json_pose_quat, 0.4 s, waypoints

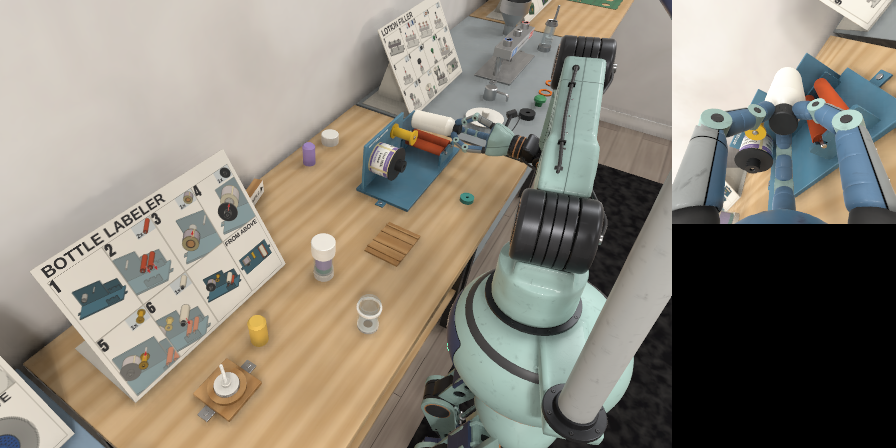R 139 -586 120, 94 -33 -2, -2 0 -100, 22, tips 0 -19 146, 16 9 146, -17 10 146. Base. Camera 199 614 844, 17 -71 -69, -97 -24 1
{"arm": {"position": [0.139, -0.586, 0.120], "rotation": [0.404, -0.416, 0.581, -0.571], "gripper": 0.022, "thumb": [0.000, -0.019, 0.146], "index": [0.016, 0.009, 0.146], "middle": [-0.017, 0.010, 0.146]}, "base": [0.000, 0.000, 0.000]}

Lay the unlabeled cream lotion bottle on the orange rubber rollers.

{"arm": {"position": [0.136, -0.585, 0.113], "rotation": [0.409, -0.411, 0.574, -0.579], "gripper": 0.007, "thumb": [0.000, 0.005, 0.132], "index": [-0.014, -0.007, 0.124], "middle": [0.013, -0.008, 0.123]}}
